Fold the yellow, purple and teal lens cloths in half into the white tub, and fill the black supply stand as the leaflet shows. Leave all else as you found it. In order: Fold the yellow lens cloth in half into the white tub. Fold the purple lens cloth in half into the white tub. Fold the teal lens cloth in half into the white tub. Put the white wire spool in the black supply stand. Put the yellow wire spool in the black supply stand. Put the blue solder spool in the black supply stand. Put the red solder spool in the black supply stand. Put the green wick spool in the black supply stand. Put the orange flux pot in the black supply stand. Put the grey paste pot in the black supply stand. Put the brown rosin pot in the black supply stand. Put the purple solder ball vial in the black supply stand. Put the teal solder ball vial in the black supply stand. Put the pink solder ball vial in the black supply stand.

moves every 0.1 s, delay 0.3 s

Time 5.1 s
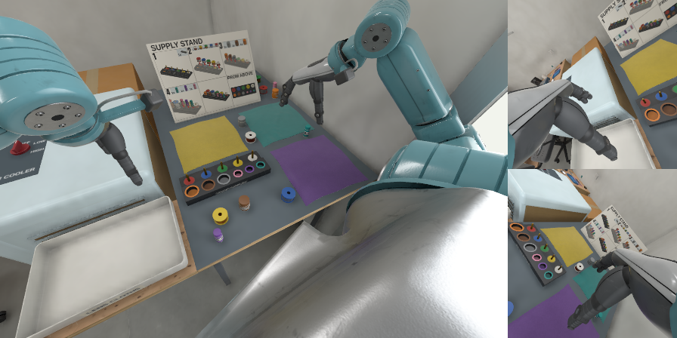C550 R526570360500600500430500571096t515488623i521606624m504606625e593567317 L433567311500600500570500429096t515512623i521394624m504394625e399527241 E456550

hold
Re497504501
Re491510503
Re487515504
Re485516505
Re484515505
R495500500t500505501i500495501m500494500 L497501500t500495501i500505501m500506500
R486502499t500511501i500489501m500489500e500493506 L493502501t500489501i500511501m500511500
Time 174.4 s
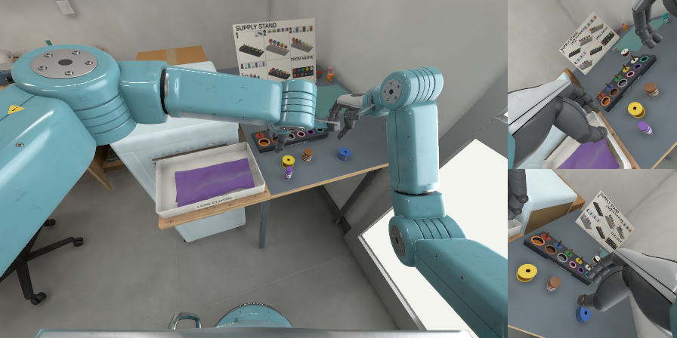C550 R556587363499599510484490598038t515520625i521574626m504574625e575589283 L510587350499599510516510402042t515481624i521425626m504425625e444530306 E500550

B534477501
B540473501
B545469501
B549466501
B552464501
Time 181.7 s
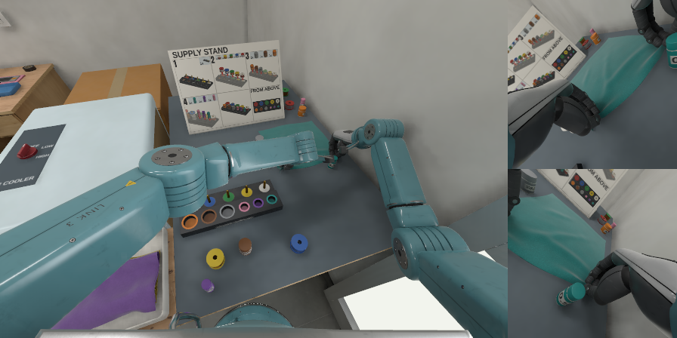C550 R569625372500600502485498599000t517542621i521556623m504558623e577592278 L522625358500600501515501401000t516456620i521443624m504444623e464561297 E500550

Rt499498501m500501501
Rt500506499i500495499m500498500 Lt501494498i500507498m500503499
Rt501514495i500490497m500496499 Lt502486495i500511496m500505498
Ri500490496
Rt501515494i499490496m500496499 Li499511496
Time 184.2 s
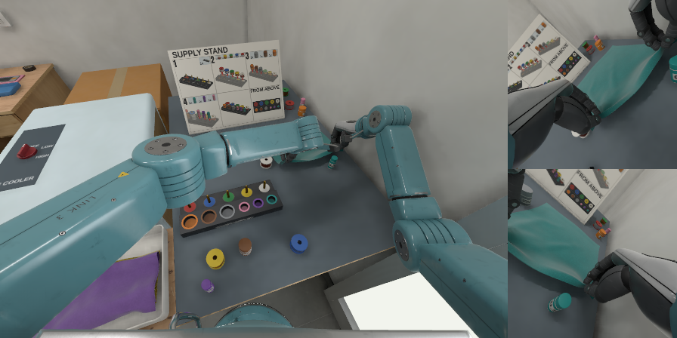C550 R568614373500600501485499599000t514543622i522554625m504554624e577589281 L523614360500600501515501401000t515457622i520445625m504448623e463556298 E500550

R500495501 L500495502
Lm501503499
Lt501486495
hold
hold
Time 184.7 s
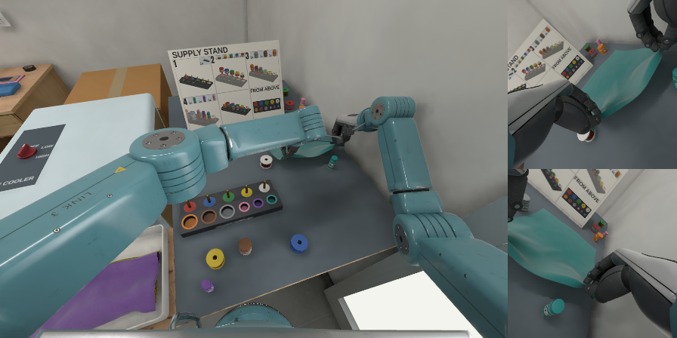C550 R568611374500600501485499599000t514543622i522554625m504554624e577588283 L523611361500600501515501401000t516457622i522446625m504448623e464554299 E500550

Lt501486494m500504498
hold
Li498514494
hold
hold
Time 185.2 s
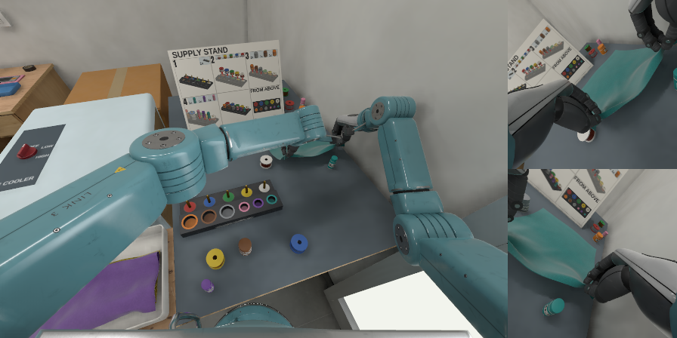C550 R568611374500600501485499599000t514543622i522554625m504554624e577588283 L523611361500600501515501401000t515457622i522445625m505447624e464554299 E500550

hold
hold
hold
hold
hold
hold
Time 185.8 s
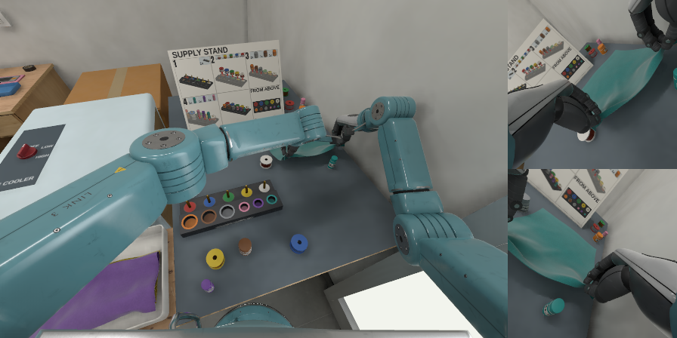C550 R568611374500600501485499599000t514543622i522554625m504554624e577588283 L523611361500600501515501401000t515457622i522446625m505447624e464554299 E500550

hold
R499494503500500501500 L499495502501500500500
R498488505501500501500 L499488505502500500500
R497480508503500501500 L497480508503500501500
R496475509505499501500 L497475509504500501500e498485504
R496472509505499501500 L497472509504500501500e499483505
R497472509505500501500 L497472508504500502500
R497472507504500502500 L498472507505500502500
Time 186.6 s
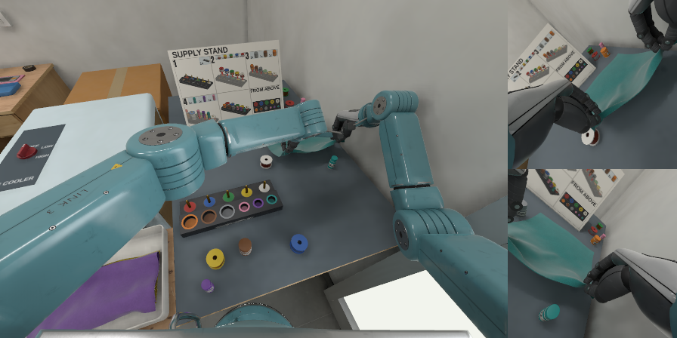C550 R567605377499600504485496599000t514543622i522554625m504554624e576585286 L522605363499600504515504401000t515457622i522446625m505447624e463550300 E500550

R497471506505500502500 L498472506505500502500
R498471504505500502500 L498471505505500501500
R498471503505500502500 L498471503505500502500m500505498
R499471503505500501500 L498470502506500502500
R499470502506500501500 L499470502506500502500
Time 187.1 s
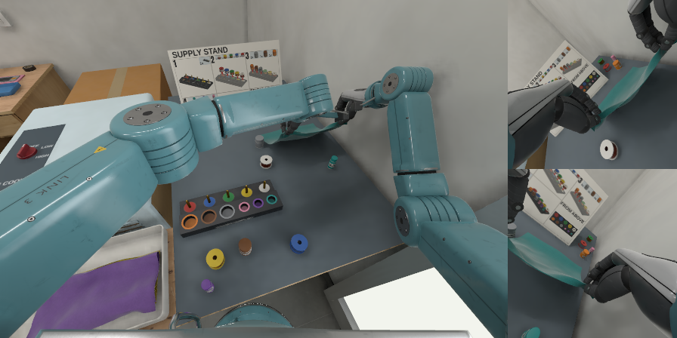C550 R565588381496599514485486598000t514543622i522554624m504554624e576580290 L521588368496599514515514402000t515456622i522446625m505447624e462543301 E500550

R499471501506500502500 L499471502505500501500e498483501
R499471501506500502500 L499471501505500502500
R499471501506500502500 L498471501506500502500
R498471501505500502500 L499471500506500502500
R497470499505500501500 L497471499506500502500
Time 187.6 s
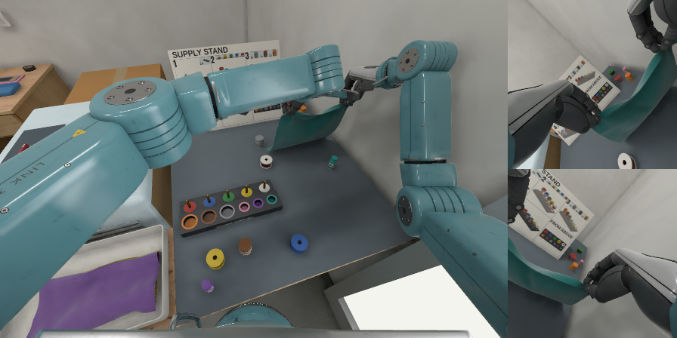C550 R564572382493597524485475596000t514543622i522554624m504554624e577576292 L520572369493597524514525404000t515456622i522446625m504447624e460534302 E500550

R496471497505501501500 L496471498505501501500
R493473493505502501500 L492473496505502501500
R489476489505503502500 L489476493505503501500e481485504
R486479485505504501500 L485479492504504501500
R485481483504505501500 L482481491503504501500
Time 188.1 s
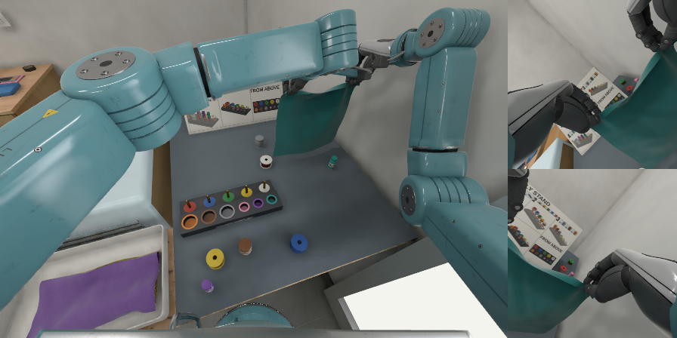C550 R562557382491594534488465593000t514543622i522554624m504554624e576572295 L518557369491594534512535407000t515456622i522446625m504447624e457528303 E500550

R483486481502505501500 L480486490502505501500
R481491480501505500500 L479491488502505501500
R479494479501505500500 L478494487501505500500
R479496479501505500500e498503498 L478495487501505500500
R479497479501505500500e499502498 L478497487501505501500
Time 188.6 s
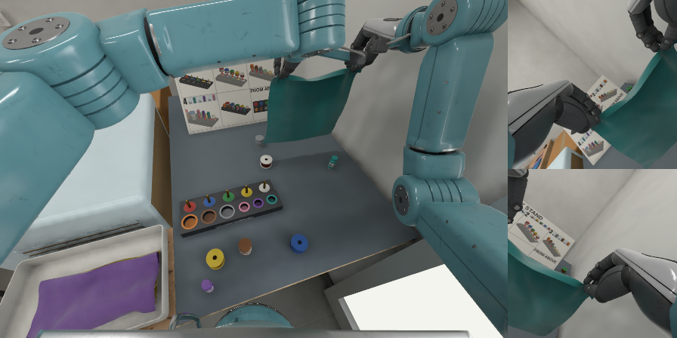C550 R554548372492591540496459591000t514543622i522554624m504554624e572574295 L508548364492591541504541409000t515456622i522446625m504447624e441522305 E500550

R480497479501505500500e496501500 L479498487500505501500
R479498479500504501500e499499501 L478499486500504500500
R478498480500504500500e499497502 L478498486500504500500
R479498479500504500500e497496503 L478498486500504500500
R479499479500504500500e499493505 L479499487500504500500
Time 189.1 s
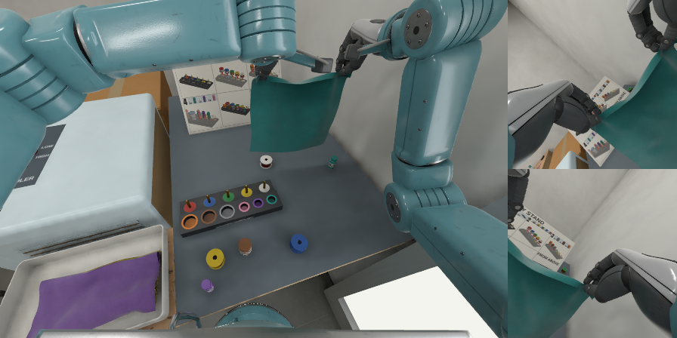C550 R544546362496590543504457590000t514543622i522554624m504554624e571576294 L498546357495590543496543410000t515456622i522446625m504447624e425522304 E500550

R481500482500504500500e497494505 L481500488500504500500
R484499485500503500500e495494504 L484500490500503500500
R486498488500502500500e508485506 L488500492499502500500
R490500490e523476506 L491500493499502500500
R495501493499501500500e524476505 L493500495
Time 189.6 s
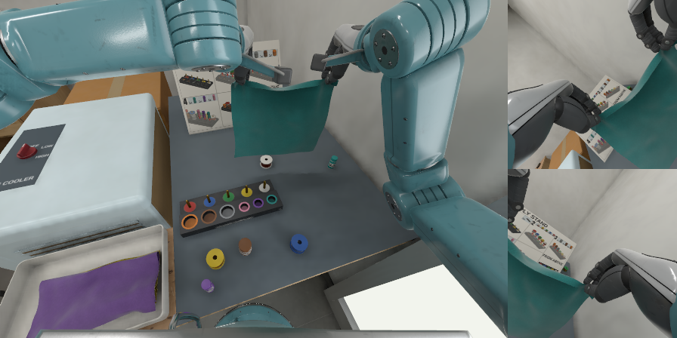C550 R532545351499590544511456589000t514543622i522554624m504554624e569573296 L486545350499590544489544411000t515456622i522446625m504447624e411523301 E500550

R496500495499501501500e517481503 L495500497
Re509489502
R499500500 L499500500
hold
hold
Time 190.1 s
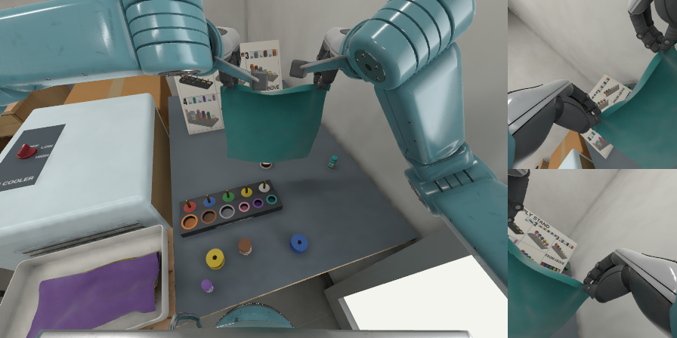C550 R529545347500590544513457589000t514543622i522554624m504554624e578563298 L483545347500590543487543411000t515456622i522446625m504447624e407524299 E500550

hold
hold
hold
hold
hold
